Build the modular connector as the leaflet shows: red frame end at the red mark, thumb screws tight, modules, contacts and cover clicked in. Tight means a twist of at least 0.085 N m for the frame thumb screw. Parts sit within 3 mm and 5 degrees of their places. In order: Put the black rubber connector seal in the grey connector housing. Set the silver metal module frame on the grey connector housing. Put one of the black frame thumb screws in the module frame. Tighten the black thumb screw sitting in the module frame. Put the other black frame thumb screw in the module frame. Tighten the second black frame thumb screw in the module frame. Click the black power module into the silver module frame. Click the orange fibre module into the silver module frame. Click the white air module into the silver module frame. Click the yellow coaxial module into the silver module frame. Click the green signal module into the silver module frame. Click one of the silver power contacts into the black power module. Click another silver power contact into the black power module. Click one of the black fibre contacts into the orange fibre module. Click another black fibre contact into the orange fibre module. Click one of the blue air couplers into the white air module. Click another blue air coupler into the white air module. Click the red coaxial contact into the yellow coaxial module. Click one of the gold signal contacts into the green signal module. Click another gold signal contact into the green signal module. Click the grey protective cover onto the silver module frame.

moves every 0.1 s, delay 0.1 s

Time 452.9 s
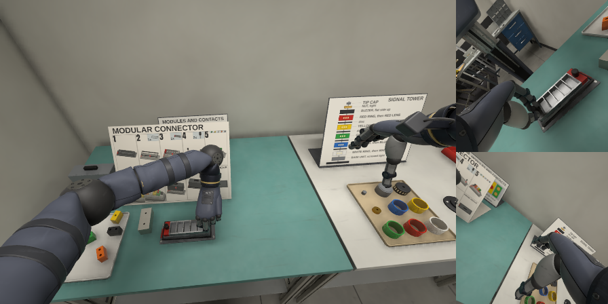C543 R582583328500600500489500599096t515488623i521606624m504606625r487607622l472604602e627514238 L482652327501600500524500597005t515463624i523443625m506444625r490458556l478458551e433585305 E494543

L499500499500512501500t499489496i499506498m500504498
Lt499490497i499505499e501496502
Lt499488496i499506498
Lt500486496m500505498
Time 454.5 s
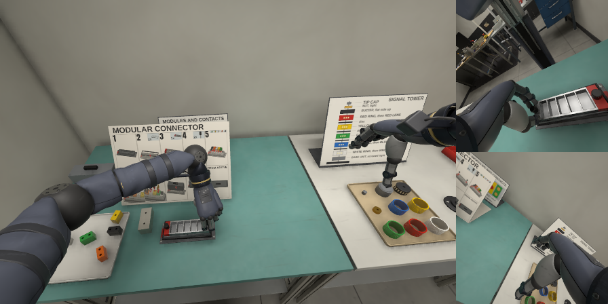C543 R582583328500600500489500599096t515488623i521606624m504606625r487607622l472604602e627514237 L482652327499600500453499588019t515470624i524436626m506437625r490460562l478460555e417589299 E494543

L500499500500448499500r500500502
L500500499500448500500r500500502
L500499499501449500500r500500502e464498475
L500499499501452499500
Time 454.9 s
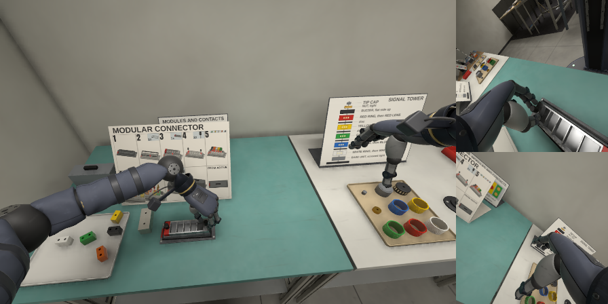C543 R582583328500600500489500599096t515488623i521606624m504606625r487607622l472604602e627515238 L482652327499600500403499522019t515470624i524436626m507436625r490460565l479461559e397591286 E494543

L501499499501456499500e479504479
L501500499500459499500
L501500499501459499500
L501500499501459500500
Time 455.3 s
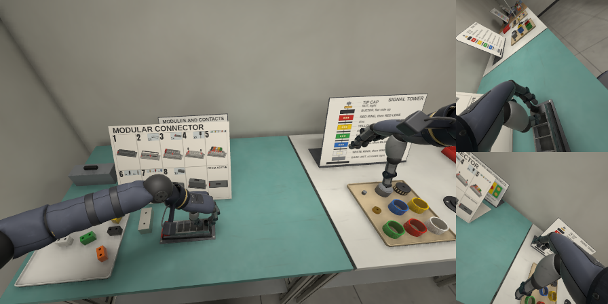C543 R582583328500600500489500599096t515488623i521606624m504606625r487607622l472604602e627514238 L481652326499600499409499459019t515470624i524436626m507436625r490460566l479461559e390594278 E494543

L501500499500456500500
L501499500500452500500
L501500500501449500500
L501500500501448501500
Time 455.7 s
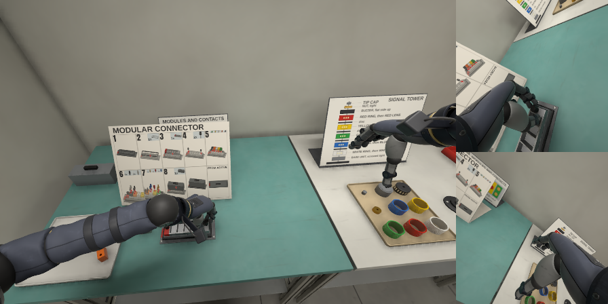C543 R582583328500600500489500599096t515488623i521606624m504606625r487607622l472604602e627514238 L482652326500600499454500411019t515470624i524436626m507436626r490460566l479461559e397607274 E494543

L501500500500448501500
L501500500500449501500e549527505
L501500499500460501500
L501500499500474501500
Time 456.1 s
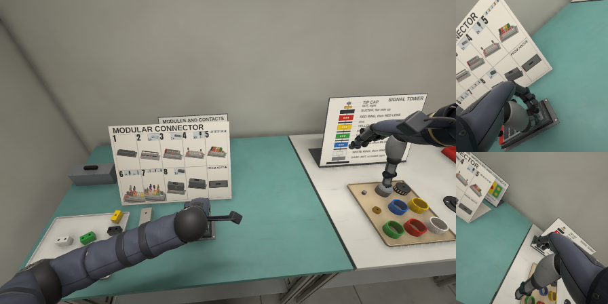C543 R582583328500600500489500599096t515488623i521606624m504606625r487607622l472604602e627514238 L482652326501600500527500404019t515470624i524436626m507436626r490460566l479461559e414619274 E494543

L500500499499483501500
L500500500500485501500
L501500500500486501500
L501500500500486501500e514502505
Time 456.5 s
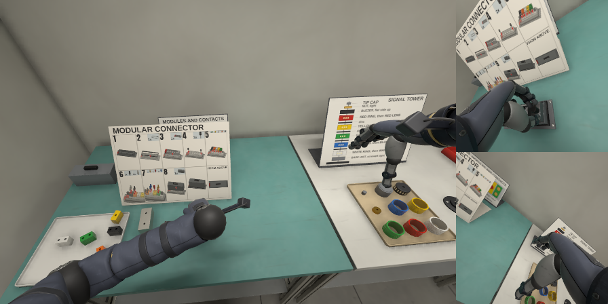C543 R582583328500600500489500599096t515488623i521606624m504606625r487607622l472604602e627514238 L482652326501600501552500414019t515470624i524436626m507436626r490460566l479461559e422622275 E494543

L503500500499487500500e501478529
L502500500499483500500e494446555
L497500501499477500500e500433558
L496500501499477501500e508447541
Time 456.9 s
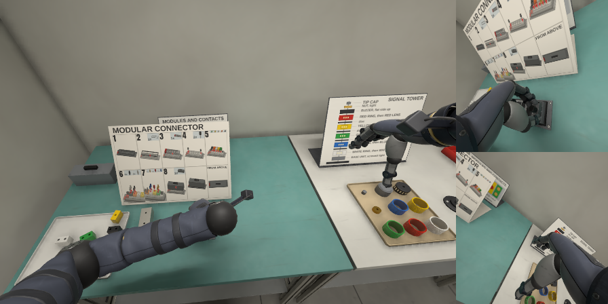C543 R582583328500600500489500599096t515488623i521606624m504606625r487607622l472604602e627514238 L483652326500600501570500429019t515470624i524436626m507436626r490460566l479461559e423604292 E494543

L498499500499485501500e509472521
L500498499499492500500e505488509
hold
L499500500
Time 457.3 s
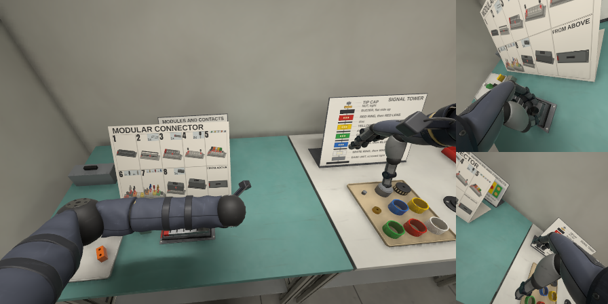C543 R582583328500600500489500599096t515488623i521606624m504606625r487607622l472604602e626514238 L482652326500600500583500445019t515470624i524436626m507436626r490460566l479461559e425597298 E494543

hold
hold
Le500496502
Le501487507
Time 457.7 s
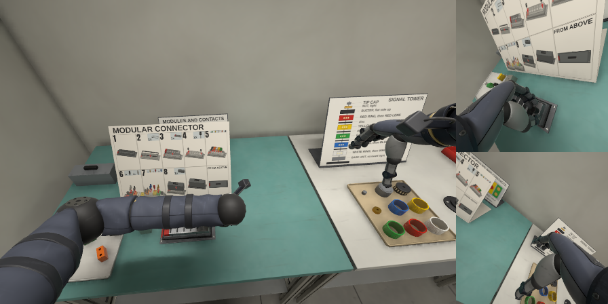C543 R582583328500600500489500599096t515488623i521606624m504606625r487607622l472604602e627514238 L482652326500600500583500445019t515470624i524436626m507436626r490460566l479461559e425596298 E494543

Le502477512
Le503474513
Lt500495500i500506500m500506500e504476511
L501500500500501500500e503481508
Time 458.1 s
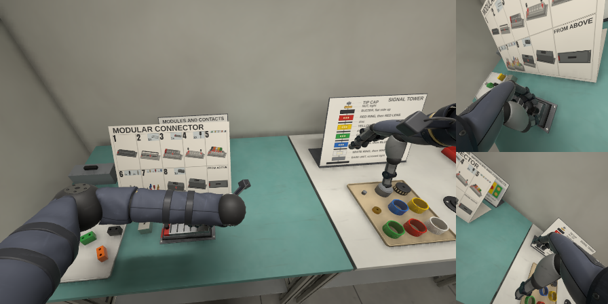C543 R582583328500600500489500599096t515488623i521606624m504606625r487607622l472604602e627514238 L482652326500600500583500444018t515470624i524436626m507437626r490460566l479461559e426586303 E494543

L500500500500503500500t500495500i500505500e501489504
L499500500500506500500t501495499i499504499m500503499e498493502
L499500500500512500500t501487496i499507498m499506497r500500498l500500498
L499500500500528500500t501487495i499506497m499506496r500500497l501500497
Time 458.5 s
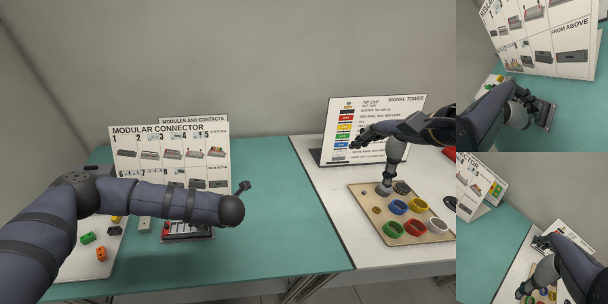C543 R582583328500600500489500599096t515488623i521606624m504606625r487607622l472604602e627514238 L482652326500600500579500439008t515465625i524443626m507442625r490460566l479461559e425582304 E494543

L499499500500543500500t501488496i499506498m500506498r500500497
L498499500500550500500r500500497l501499497
L498499500500551500500t500486495i499506498m500506498r500500497
L499499501500551500500t499485495r500500497l500500498e462474489
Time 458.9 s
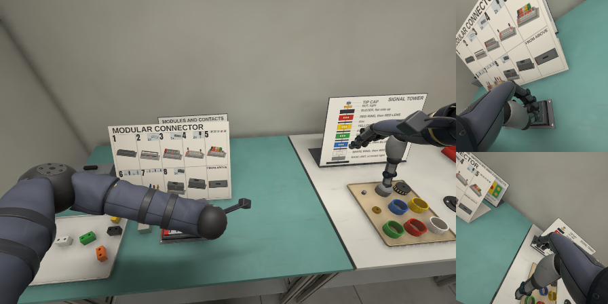C543 R582583328500600500489500599096t515488623i521606624m504606625r487607622l472604602e627514238 L482652326500600500529500404005t516464624i524444625m507444625r490460562l479460556e412573302 E494543

L499499501500552499500t499488496m499505498r500499497l500500498e466470488
L499499501500552499500t498490497i499504499m500504498l500500498
L499499501500552499500t498491497i499503499m500503498r500499498l500499498e483464493
L499499501500552499500t498492498m500503499r500499498l500499498e501455501
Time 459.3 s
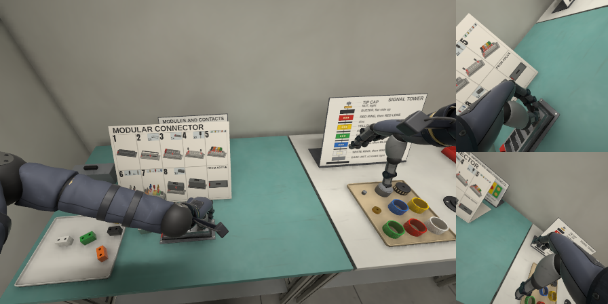C543 R582583328500600500489500599096t515488623i521606624m504606625r487607622l472604602e627514238 L482652326500600499455499411005t516464624i524444625m506444625r490459558l479460553e401560298 E494543

L499499501500547500500t498493498i499502499m500503499
L499499501501532500500t498494498m500503499r500499499
L499499501500518499500t498495498m500503499
L499499501500511499500m500502499r500499501l500500501
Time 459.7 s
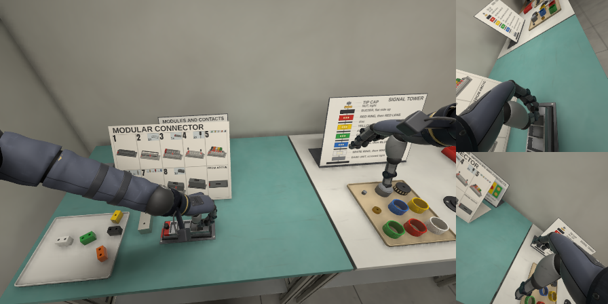C543 R582583328500600500489500599096t515488623i521606624m504606625r487607622l472604602e626514238 L481652326500600500413500450006t515464624i524443625m506443625r490458557l478459551e406547300 E494543

L500500501500509500500r500500501
L500500501500509500500t498493498i499504499m500503498
L500499501500509500500t498491498m500505498
L500499501500509500500t498490497i499505498r499499499l500499499
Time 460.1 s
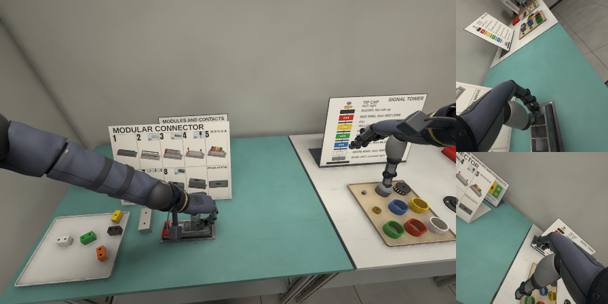C543 R582583328500600500489500599096t515488623i521606624m504606625r487607622l472604602e627514238 L482652326500600500407500463006t515464624i524443625m506443625r490458558l478459552e411543302 E494543

L500499502500510500500
L500499501500510500500t498493498i499503499m500503499e506498502
L500500501500509500500t498495498l501500500
L500500501500516500500t498496499i500502500m500502499r500501501l501501501
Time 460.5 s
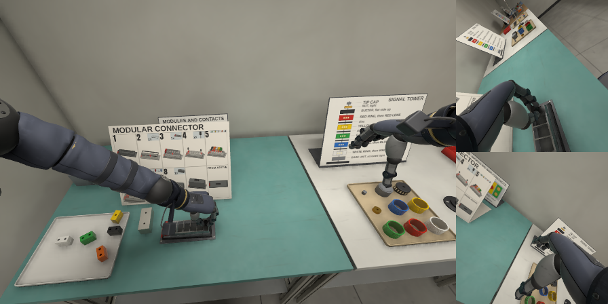C543 R582583328500600500489500599096t515488623i521606624m504606625r487607622l472604602e627514238 L482652326500600500403500476006t515464624i524443625m507443625r489457557l478458551e414542303 E494543

L500500501500532500500t498497499i500501500r500501502l501501502e506508504
L501499501500545500500m500501499r500501503l501501502e507518506
L501499501500551500500t499497499r500501503l501501503e506527506
L501500501500552500500t499498499r500501503e507537506
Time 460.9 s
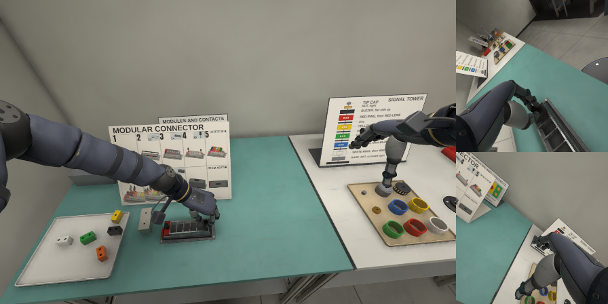C543 R582583328500600500489500599096t515488623i521606624m504606625r487607622l472604602e627514238 L482652326500600500404500527007t515465625i524443626m507443625r490458559l479459554e416548305 E494543

L500500500500551500500l500501502e513537507
L500500500500551500500t500496499r500500502e521534506
L500501500500551501500t500494499i499504499m500502500r500500501e527534506
Re502502500 L500501500500551501500t501493498i499505498m500503499r500499498l500499499e531527505
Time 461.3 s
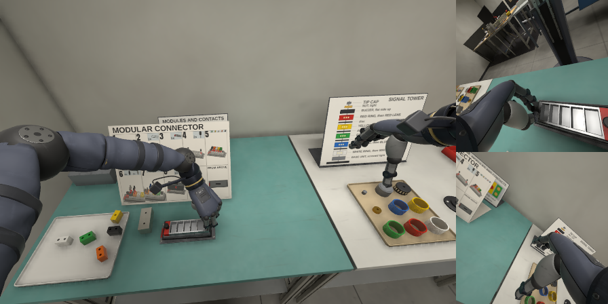C543 R582582328500600500489500599096t515488623i521606624m504606625r487607622l472604602e626514238 L482652327501600500449500586007t514464624i524442626m507443625r490459562l478461556e424563308 E494543

L500501500500551501500l501499498
L500500500500548501500t501495498i499503498m500502499r500500497l501499498
L500500500500542501500t501497499i499503499m500501500r500500498
L500500500500532500500t501496499r500500499
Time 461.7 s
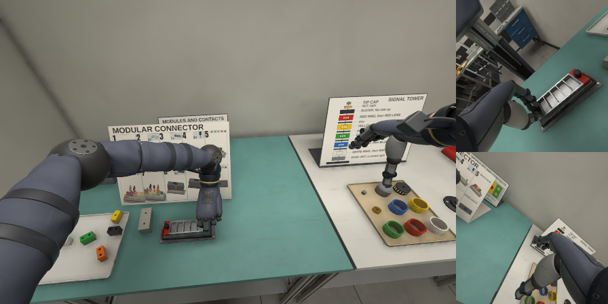C543 R582583328500600500489500599096t515488623i521606624m504606625r487607622l472604602e627515238 L482652327500600500519500598006t514464624i524442625m507443625r490459560l479460554e438566310 E494543

L499500500500517500500t501493498i499505499m500503499
Lr500499499l500499499
Lr500499498l500499498
hold
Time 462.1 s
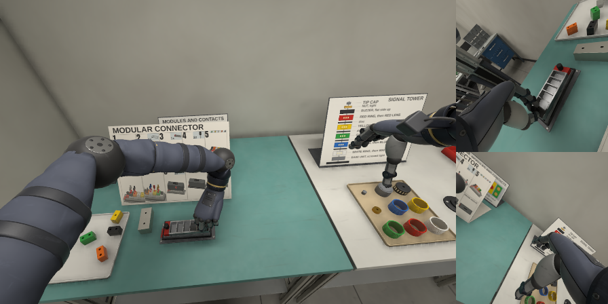C543 R582583328500600500489500599096t515488623i521606624m504606625r487607622l472604602e627515238 L482652327500600500541500591006t515464624i524443626m507443625r490458559l479459553e441566310 E494543

Le501496500
Lr500500499e507488501
Lm500502499e514482502
Lt501494498e515480501
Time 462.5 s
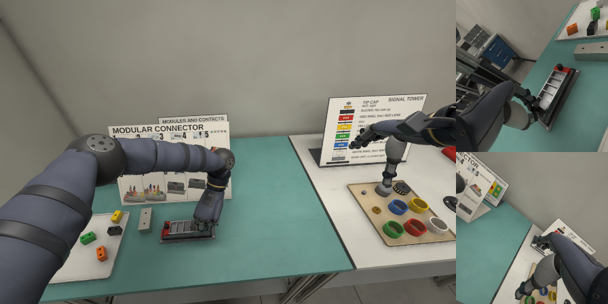C543 R582583328500600500489500599096t515488623i521606624m504606625r487607622l472604602e627515238 L482653327500600500540500591006t514464624i524443626m507443625r490458557l478459552e444562310 E494543

Le515482501
Li499504499r500500501l500500501e516483499
Lt500497500i500502500m500501500
L499500501500498500500t500500501i500499500m500499500r500500499l500500499
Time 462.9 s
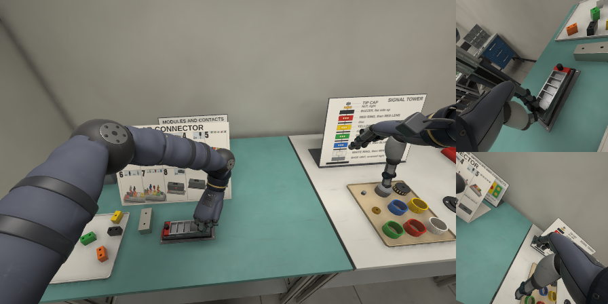C543 R582583328500600500489500599096t515488623i521606624m504606625r487607622l472604602e627515238 L482653327500600500540500591006t514464624i524443626m507443625r490458557l478459552e449556310 E494543

L499500501500495500500t500502500i500498500m500498500r500500499l500500499
L499501500500492500500t500503500i500497500m500497500e492503500
Re500501500 L500501500500480500500t500504500i500496500m500496500e476513501
L500500499500463500500i500495500m500495500r500501502l501501502e457522499
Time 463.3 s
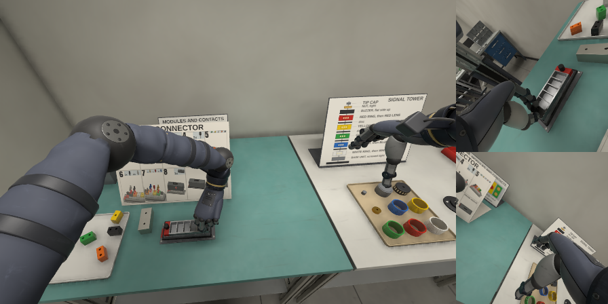C543 R582583328500600500489500599096t515488623i521606624m504606625r487607622l472604602e627515238 L482652327500600500531500595012t514467624i524440626m507440625r490458557l478459551e445558310 E494543

L498500500500453499500t501502500r500503503l501501504
L498500500500450499500m500499500r500501506l500501503
L500499500500448500500t501501500r500500505l500501505
L501499499500448500500r500501503
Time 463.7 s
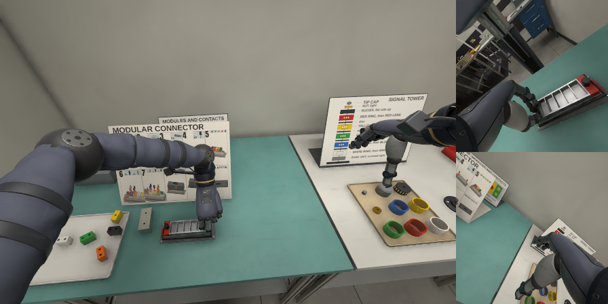C543 R582582328500600500489500599096t515488623i521606624m504606625r487607622l472604602e627515237 L482652327500600500464500593018t515469625i524436626m507436625r490460562l478460555e426561308 E494543

L500499499500449499500i500500499r500500502l501501503
L500500499501449499500r500500502
L500500499501448499500l500500501
L500499499500448499500l500500501
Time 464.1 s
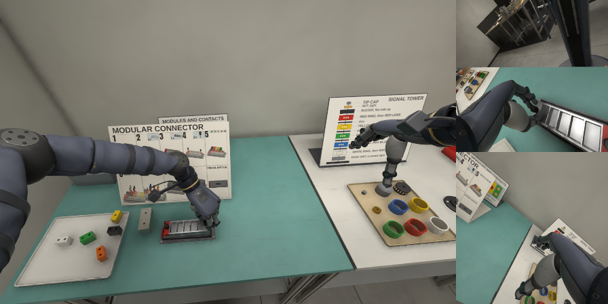C543 R582583328500600500489500599096t515488623i521606624m504606625r487607622l472604602e627515238 L482652327499600500410499543019t515470625i524436625m507436625r490460565l479461559e410555303 E494543

L500499499500460499500r500500501
L500499499500477499500
L500500500500489500500
L500500500500493500500
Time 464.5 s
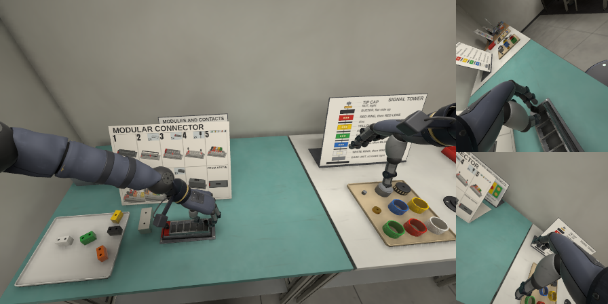C543 R582583328500600500489500599096t515488623i521606624m504606625r487607622l472604602e627515238 L481652327500600500400500496019t515470625i524436625m507436625r490460566l479461560e408549301 E494543

L500500499500493500500
L501500499501493500500
L500500500501493500500
L500500500500493500500
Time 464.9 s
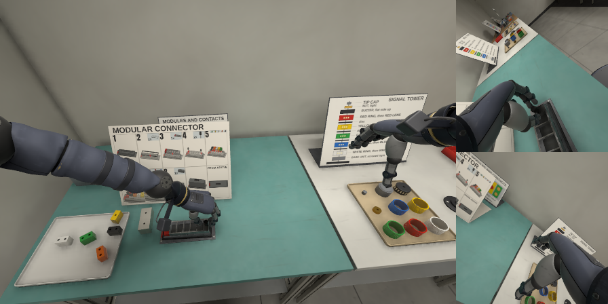C543 R582583328500600500489500599096t515488623i521606624m504606625r487607622l472604602e627515238 L482652326500600500401500484019t515470625i524436625m507436625r490460566l479461560e410545302 E494543

L500500500500493500500
L500500500500493500500
L500500499500493500500
L500499500500493500500
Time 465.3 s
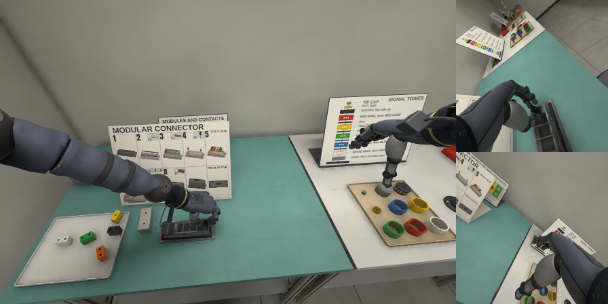C543 R582583328500600500489500599096t515488623i521606624m504606625r487607622l472604602e627515238 L482652326500600500404500474019t515470625i524436625m507436625r490460566l479461560e412543302 E494543

L501498500500493499500
L501500500500493500500e500498500
L500501500500481500500
L500501500500463501500e493509499
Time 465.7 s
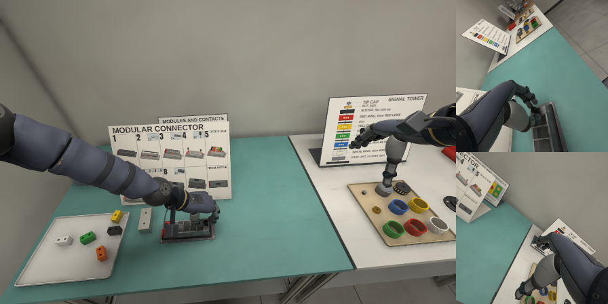C543 R582583328500600500489500599096t515488623i521606624m504606625r487607622l472604602e627515238 L482652327501600500407501462019t515470625i524436625m507436625r490460566l479461560e412542302 E494543

L499501499499452501500e481526496
L500500499500449500500e476548494
L498501498500449500500e487555496
L498500499500449500500
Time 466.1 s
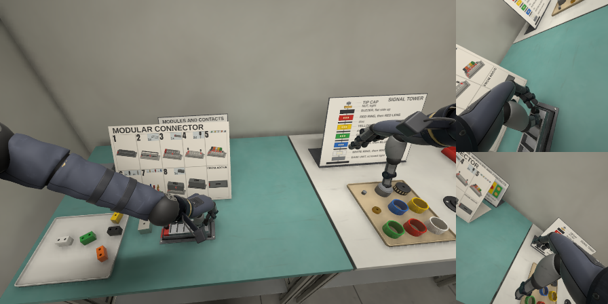C543 R582583328500600500489500599096t515488623i521606624m504606625r487607622l472604602e627515238 L482652326500600500453500412019t515470625i524436625m507436625r490460566l479461560e405558301 E494543

L500500501500448500500e524534509
L503500501500448500500
L503500501501448500500e536528510
L502500501501448501500
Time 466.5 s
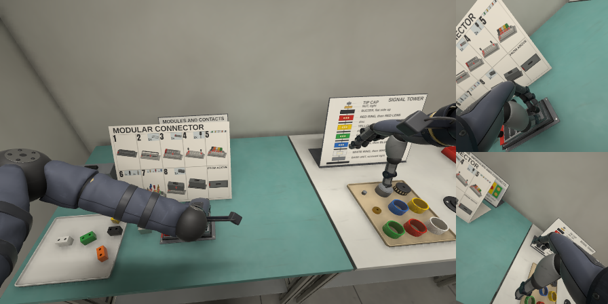C543 R582583328500600500489500599096t515488623i521606624m504606625r487607622l472604602e627515238 L482653326500600499527499404019t515470625i524436625m507436625r490460566l479461560e416572304 E494543

L501499501501453501500e533522505
L501499501501459500500e528513504
L501500501501471500500
hold
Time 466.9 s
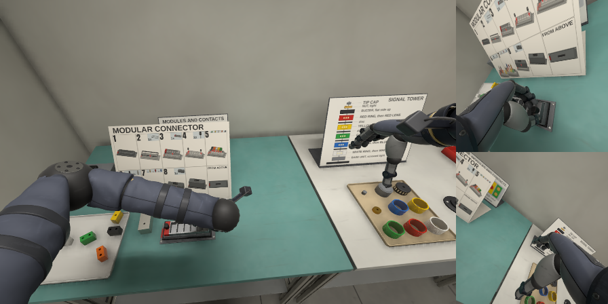C543 R582583328500600500489500599096t515488623i521606624m504606625r487607622l472604602e627515238 L482652326500600500580500439019t515470625i524436625m507436625r490460566l479461560e428579306 E494543

hold
L500499500500500500500
hold
hold
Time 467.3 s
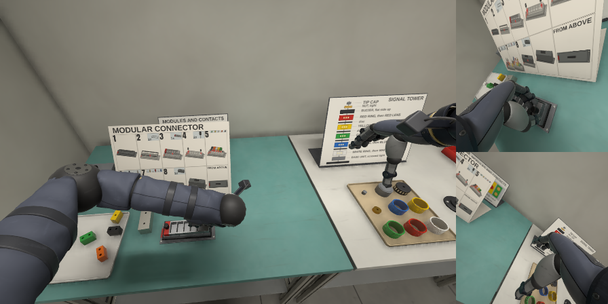C543 R582583328500600500489500599096t515488623i521606624m504606625r487607622l472604602e627515238 L482652326500600500583500444019t515470625i524436625m507436625r490460566l479461560e428579306 E494543

hold
L500501501500501500500t500494500i500504500m500505500
L500501501500502500500
L499500500500505499500i500504500m500505500
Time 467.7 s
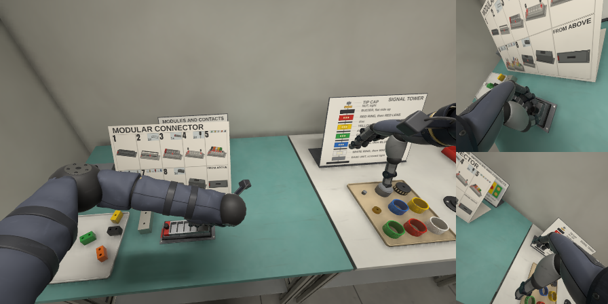C543 R582583328500600500489500599096t515488623i521606624m504606625r487607622l472604602e627515238 L482652326500600500583500444016t515469625i524437625m507438625r490460566l479461560e428579306 E494543

L499500500501511499500t500499499m500501499
L499500500501526500500t501492497i499502499m500503498r500500499l500500499
L499500500500542500500t501482494i498506498m499507497r500500497l501500497e477477499
L499499500500550500500t502475490i498510496m499511495
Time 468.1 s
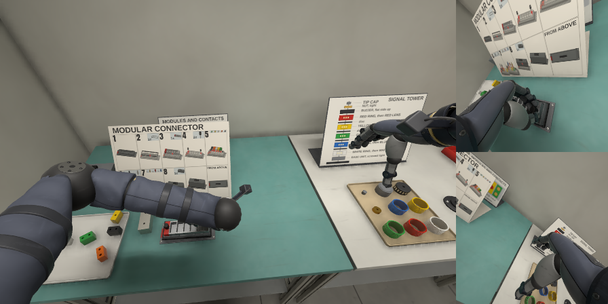C543 R582583328500600500489500599096t515488623i521606624m504606625r487607622l472604602e627515238 L482653326500600500563500423008t516465624i523442624m506442624r490460565l479461559e422574306 E494543

L498499501500551500500t502469485i498512495m499514493r500500497l501499497e467470494
L498499502500551500500t501471486r500500497l501500497
L499499502500551500500t499473488i498510496m500512494r500500497l500500498
L499499502500551500500t497475489m500511495r500500497l500500498e464482484
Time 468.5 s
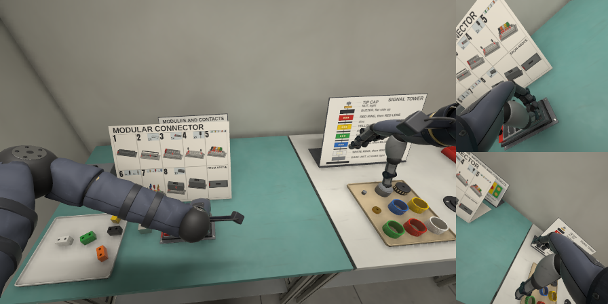C543 R582583328500600500489500599096t515488623i521606624m504606625r487607622l472604602e627515238 L482653326500600499493499400003t519462624i523443624m506444624r491460561l479461555e408563302 E494543

L499499501500551499500t496477490i499509497m499509496r500500497l500500498e469485484
L500499501500551499500t495480492i499507498m499508496l500499498
L500499502501548499500t494484494i499506498m500506497r499499498l500499498e509459504
L500499502500534499500t494487495i499505498
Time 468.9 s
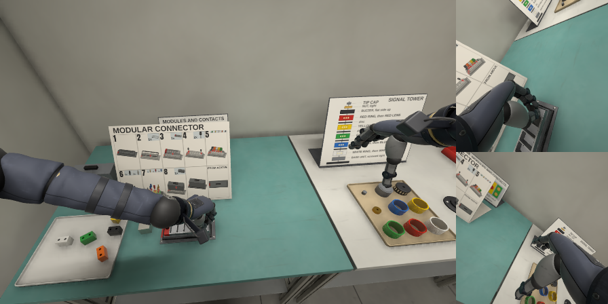C543 R582583328500600500489500599096t515488623i521606624m504606625r487607622l472604602e627515238 L482653326499600500427500432004t518462624i524443624m505443625r491460558l479460553e404552299 E494543

L500499502500519500500t494488496i499504499m500505498r500499499l500499499
L500499502500511500500t494489496i499503499m500505498r500498499
L500499502500509500500t495489496i499502499l500499499
L500499502500509500500t495490496m500504498
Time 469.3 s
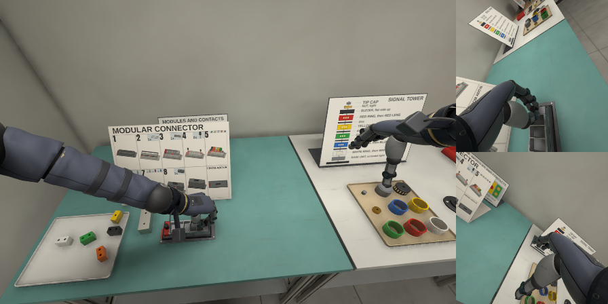C543 R582583328500600500489500599096t515488623i521606624m504606625r487607622l472604602e627515238 L482653326500600500410500456005t516463624i523443624m506443625r490458556l478459551e409545301 E494543

L500500502500509500500t495491497r500499499
L500500503500509500500t495490496m500506497
L501499503500509499500t496488496i499504499m500507497
L501499503500509499500t496487495e506498502
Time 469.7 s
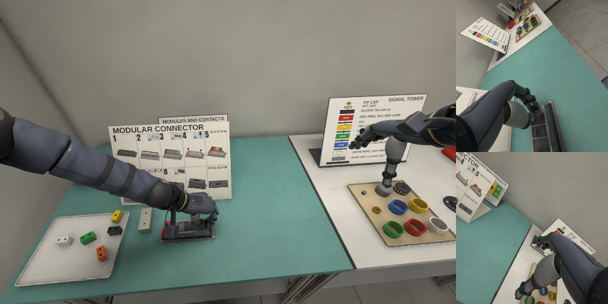C543 R582583328500600500489500599096t515488623i521606624m504606625r487607622l472604602e627515238 L482653326500600500405500469005t516463624i523443624m506442625r490457556l478458551e413542303 E494543

L500499502500509500500t496486495
L500499502500511501500t496487495e502501501
L501499502500524500500
L501499502500540500500t495489496m500506498
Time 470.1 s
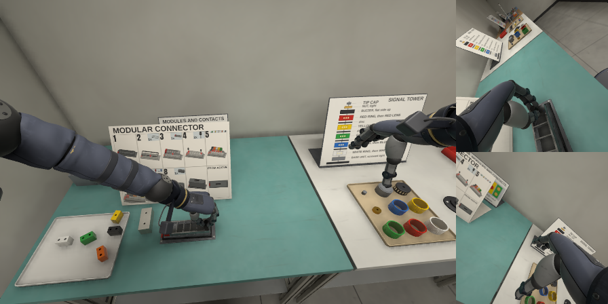C543 R582583328500600500489500599096t515488623i521606624m504606625r487607622l472604602e627515238 L482653326500600500401500486005t516463624i523443625m506442625r490457556l478458551e414543303 E494543

L502499502500549500500i499503499m500506497e509523507
L502499502500551500500t496490496e505535506
L501499502500551500500i500501499m500504498e508540506
L501499502500551500500t496490496e518538506
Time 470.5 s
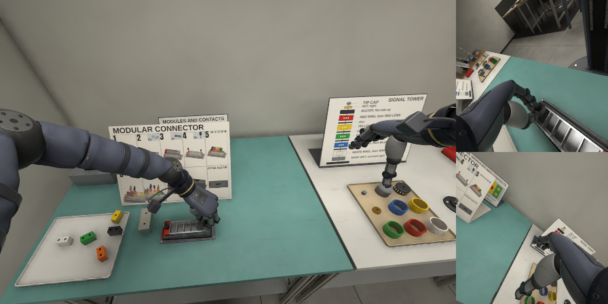C543 R582583328500600500489500599096t515488623i521606624m504606625r487607622l472604602e627515238 L482653326500600500416500554006t515463624i523443624m506442625r490457556l478458551e418556306 E494543

L502499502500551500500t496489496i500503499m500506497e525536506
L502499501500551500500t497487495i499505498m499509496
L502500500500551500500t498484494i499506498m499510495
L502500500500551501500t499485494e536510504
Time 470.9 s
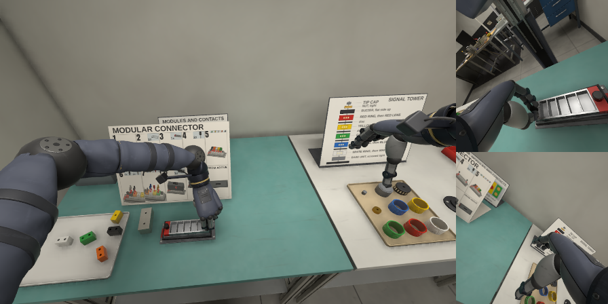C543 R582583328500600500489500599096t515488623i521606624m504606625r487607622l472604602e627514237 L482653327501600500476500597005t514462624i524443624m506441625r490457556l478458551e431565309 E494543

L502499500500546501500t499484494
L501499500500538500500
L501499499500523500500
hold
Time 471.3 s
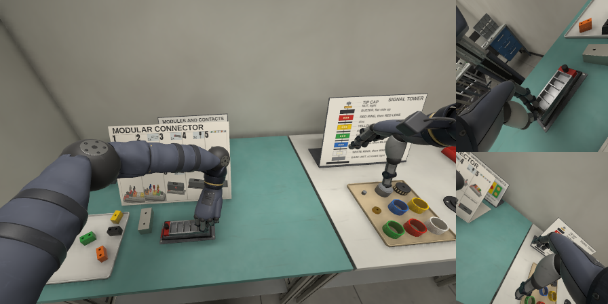C543 R582583328500600500489500599096t515488623i521606624m504606625r487607622l472604602e627514238 L482653327500600500537500593005t514462624i524444624m506442625r490457556l478458551e440567310 E494543

L500499499500502500500
hold
Lt500485494
hold
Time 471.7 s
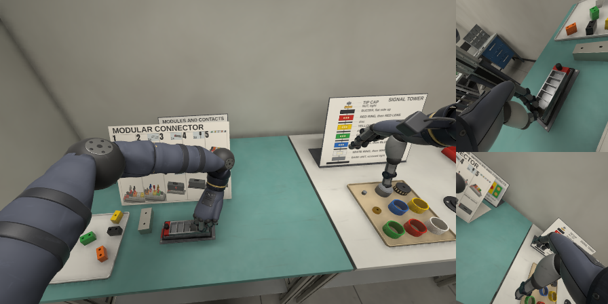C543 R582583328500600500489500599096t515488623i521606624m504606625r487607622l472604602e627514237 L482653327500600500541500591005t514462624i524444624m506442625r490457556l478458551e440567310 E494543

Le504492501
Le512481502
Le516478502
Le518480500
